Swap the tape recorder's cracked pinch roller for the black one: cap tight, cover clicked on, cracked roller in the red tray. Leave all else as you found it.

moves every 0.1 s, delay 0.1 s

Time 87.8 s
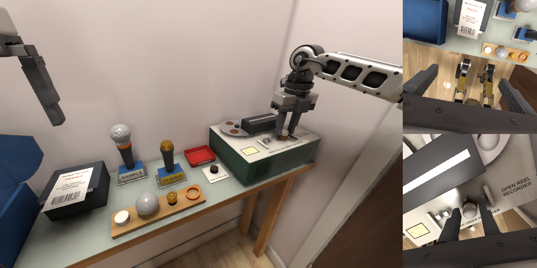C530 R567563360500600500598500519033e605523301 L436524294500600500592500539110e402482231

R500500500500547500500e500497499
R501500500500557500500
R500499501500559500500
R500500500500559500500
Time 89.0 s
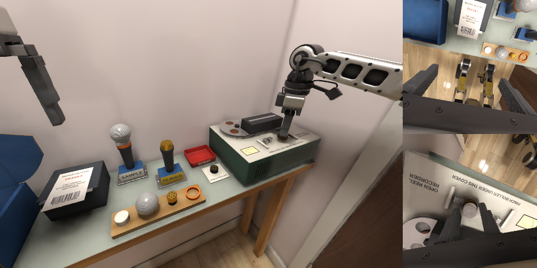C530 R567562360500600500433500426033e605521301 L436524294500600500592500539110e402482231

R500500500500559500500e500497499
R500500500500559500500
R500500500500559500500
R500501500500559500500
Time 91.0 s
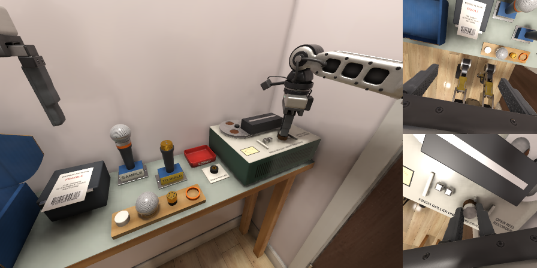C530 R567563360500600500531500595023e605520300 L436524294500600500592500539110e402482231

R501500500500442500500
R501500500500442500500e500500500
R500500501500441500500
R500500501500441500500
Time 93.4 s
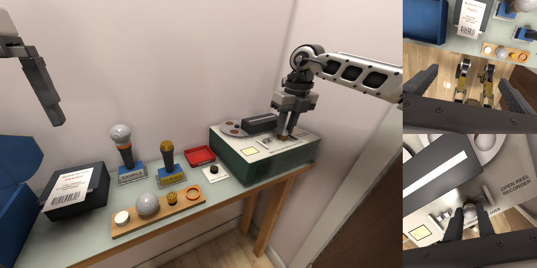C530 R567563360500600501598500518023e605523301 L436524294500600500592500539110e402483231

R500500499499500500500
hold
hold
R500500499500500500511
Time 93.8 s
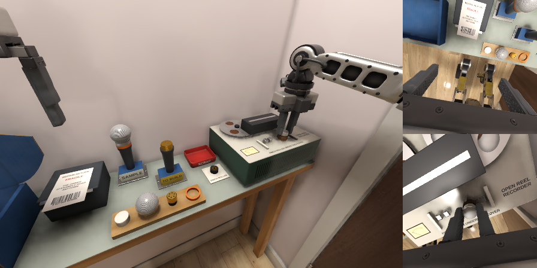C530 R567563360500600500598500519023e605523301 L436524294500600500592500539110e402483231

hold
hold
R500500500
R500500500500505500500
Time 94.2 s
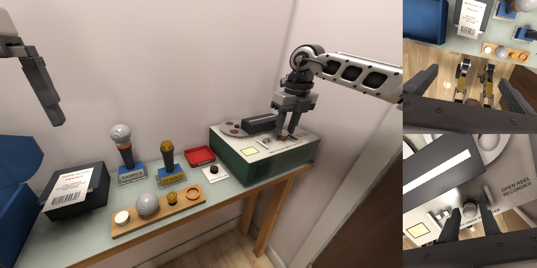C530 R567563360500600500598500519034e605523301 L436524294500600500592500539110e402483231

R500500500500525500500e499496500
R500500500500547500500
R500500501500557500500
R500500500500559500500
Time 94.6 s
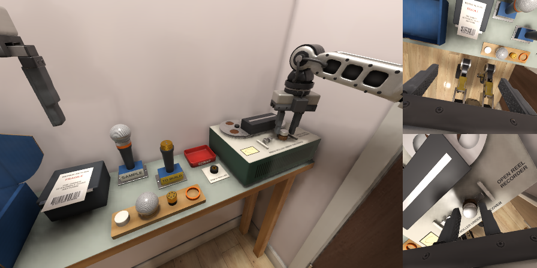C530 R567562360500600500596500471034e605522301 L436524294500600500592500539110e402482231

R500500500500559500500
R500500500500558500500e500497499
R500500500500558500500
R500500500500559500500
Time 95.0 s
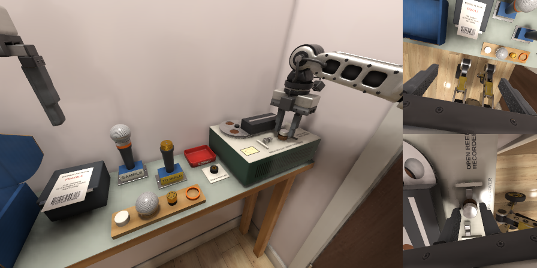C530 R567563360500600500537500407034e605521301 L436524294500600500592500539110e402482231

R500500500500559500500
R500500500500559500500e501496497
R500500500501559500500
R500500500501558500500
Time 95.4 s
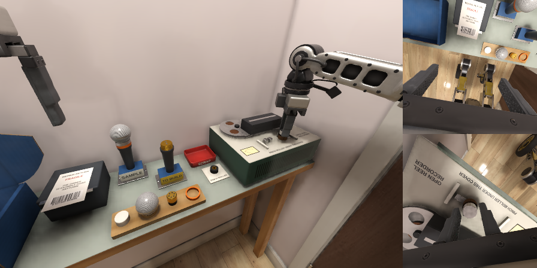C530 R567563360500600500450500413034e605521300 L436524294500600500592500539110e402482231

R500501500500558500500
R500500500500559501500
R500499500500559501500
R500500500500559500500e499496500
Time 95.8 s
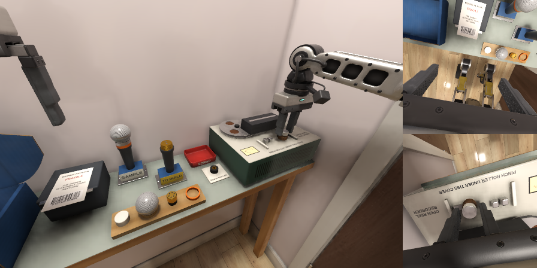C530 R567562360499600500401499484034e605521300 L436524294500600500592500539110e402482231

R500500500500558500500
R500499500500558500500
R501500500500559500500
R500500500500559500500e500497499
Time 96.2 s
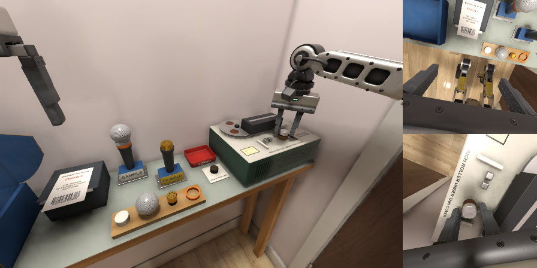C530 R567562360500600500426500567034e605520300 L436524294500600500592500539110e402482231

R500500500500559500500
R500500500500558500500
R500501500500558500500
R500500500500555500500e500498499
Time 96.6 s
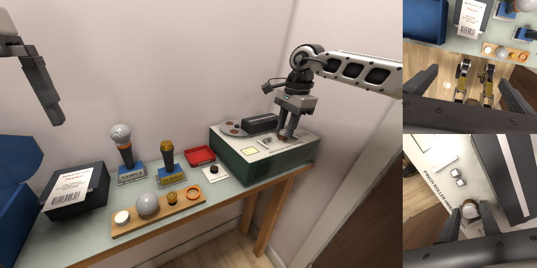C530 R567563360500600500506500600034e605520300 L436524294500600500592500539110e402482231

R500500500500534500500
R500500500500512500466
hold
hold
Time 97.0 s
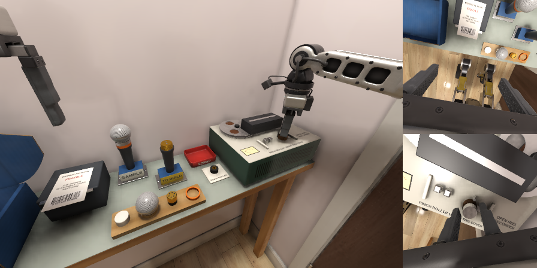C530 R567563360500600500546500589024e605519300 L436524294500600500592500539110e402482231

R500500500
R500500500500495500500
R500500500500475500500
R500500500500453500500
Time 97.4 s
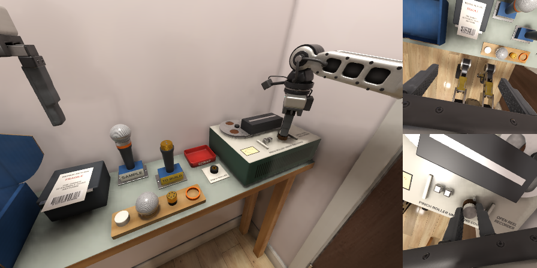C530 R567563360500600500538499592023e605520300 L436524294500600500592500539110e402482231

R500500500499443500500e500499499
R500500500499442500500
R500500500500442500500
R500500500500441500500
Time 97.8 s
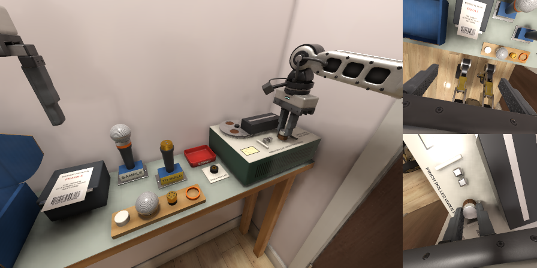C530 R567562360500600500456500590023e605520300 L436524294500600500592500539110e402482231

R500500500500441500500
R500500501500441500500e500497499
R500500501500441499500
R500500501500442500500
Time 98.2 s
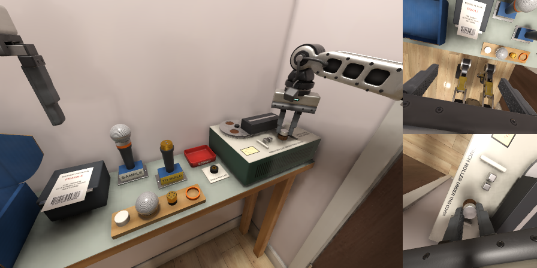C530 R567563360500600500402500522023e605520300 L436524294500600500592500539110e402482231

R500500501500442500500
R500500501501441500500
R500500501501441500500
R499500501500441500500e500499499
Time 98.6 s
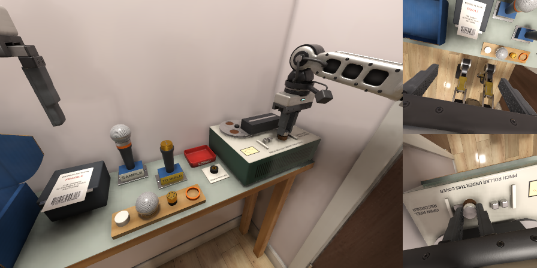C530 R567563360500600500415500447023e605521300 L436524294500600500592500539110e402482231

R499500501500441500500
R499500500501441500500
R499500500501441500500
R499500500500441500500e500499500
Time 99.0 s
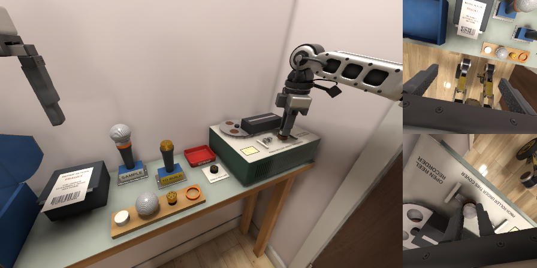C530 R567562360500600500488500401023e605521300 L436524294500600500592500539110e402482231

R499500500500441500500
R499500500500441500500
R499499500500441500500
R499498500500441500500
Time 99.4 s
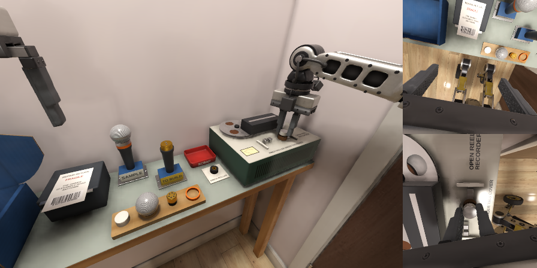C530 R567563360500600500570500429023e605522301 L436524294500600500592500539110e402483231

R500497500500442500500e499497500
R500497500500446500500
R500498500500466500500
R500500500500488500500
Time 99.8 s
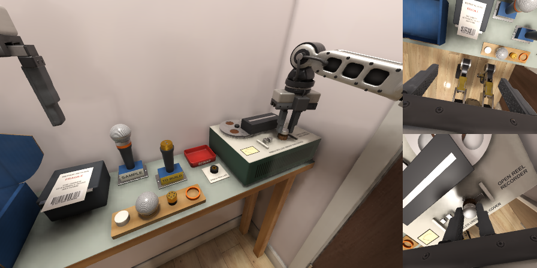C530 R567561360500600500599500514023e605522301 L436524294500600500592500539110e402482231

R500500500
hold
R500498500
R500489500
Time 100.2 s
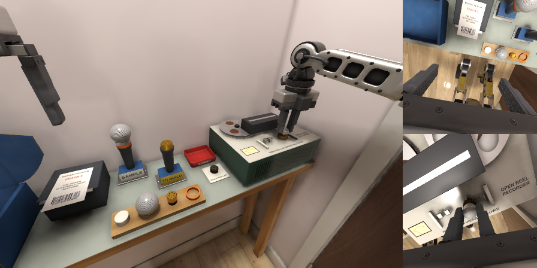C530 R567561360500600500598500518023e605522301 L436524294500600500592500539110e402482231

R500479501500502500500
R498478504500511500500
R495482509499522500500
R492489515499535499500
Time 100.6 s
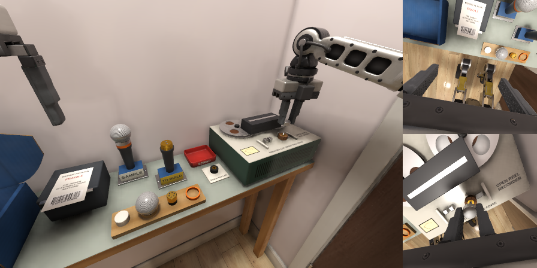C530 R566552362499600500600501501023e602518303 L436524294500600500592500539110e402482231

R490496519500545499500e482488512
R490499520501549500500e482489512
R490499520501550500500e481491512
R490501520500550500500e479493513
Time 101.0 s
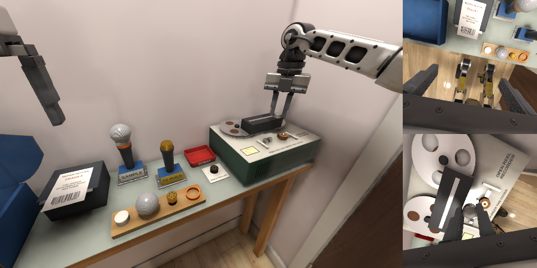C530 R561551371500600500576499435023e593513309 L436524294500600500592500539110e402482231

R490503520501546500500e480495512
R493509514501533500500
R496514507500518500500
R498510503500508500500
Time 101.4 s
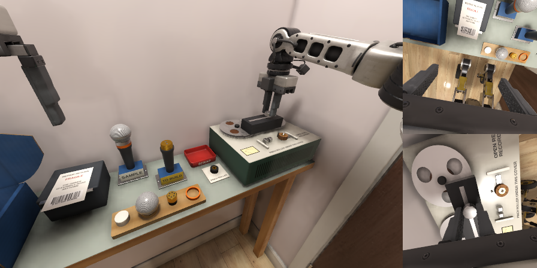C530 R558554377500600500536500407023e587512312 L436524294500600500592500539110e402482231

R499503501500502500517
hold
hold
hold
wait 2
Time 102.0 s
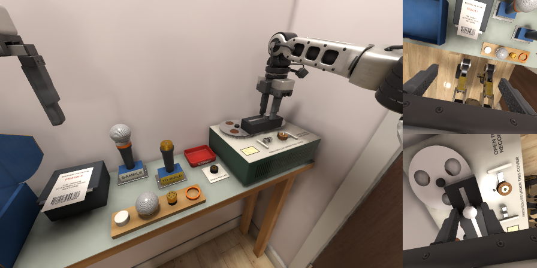C530 R558555377500600499532499405040e587513313 L436524294500600500592500539110e402482231

R500490500
R501481499500503500500
R503483493500515500500
R506491488500528500500
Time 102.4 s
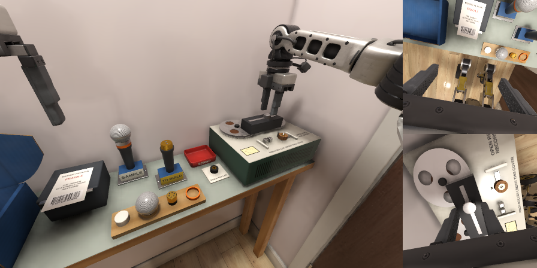C530 R558550377500600500527499404040e586512313 L436524294500600500592500539110e402482231

R509500484500539500500
R510507482501546500500
R510510481501548500500e522505486
R510509481500549500500e520505485
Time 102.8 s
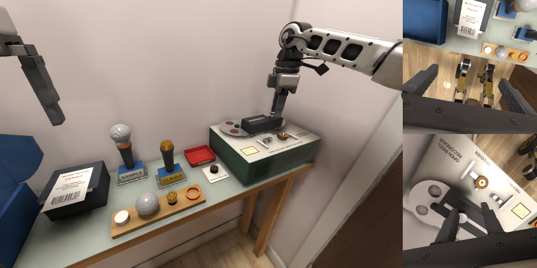C530 R562551369500600500467500406040e593513308 L436524294500600500592500539110e402482231

R510510480500549500500e519508486
R510513481500546500500e518510487
R507518487500533500500
R504523493499519500500
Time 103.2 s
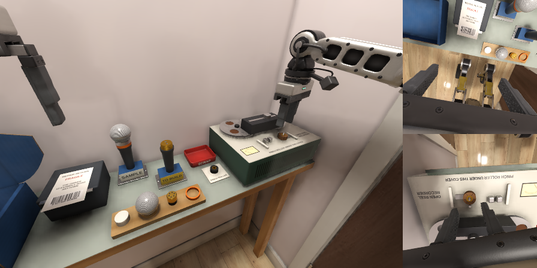C530 R566556361500600500414500449040e602516302 L436524294500600500592500539110e402483231

R502525497499508500500
R500523499500502500500
R500514500
R500505500
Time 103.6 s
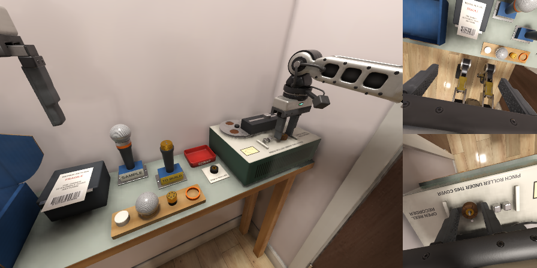C530 R567566360500600500409500459040e605520300 L436524294500600500592500539110e402482231

hold
hold
R500499500500500500460
hold
hold
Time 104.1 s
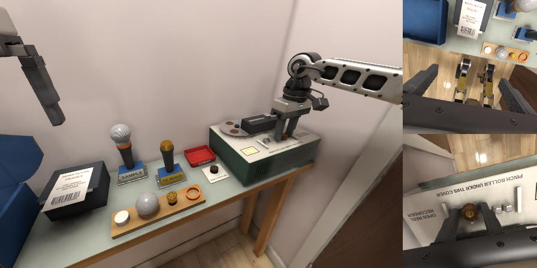C530 R567567360500600500409500459038e606521300 L436524294500600500592500539110e402482231

hold
R500498500
R500489500
R500479500
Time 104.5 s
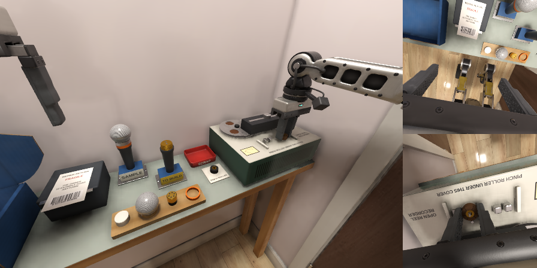C530 R567566360500600500409500459027e605521300 L436524294500600500592500539110e402482231

R498475501500498500500
R494475501500494500500
R483483501500482500500
R471491502500468500500e485487510
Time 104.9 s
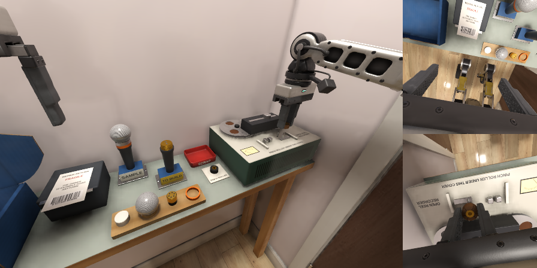C530 R563555360500600500415500447027e602516302 L436524294500600500592500539110e402482231

R460497503499457500500e479486514
R453499504500450500500e474488518
R450501504500446500500e472490518
R450500504500445501500e469491518
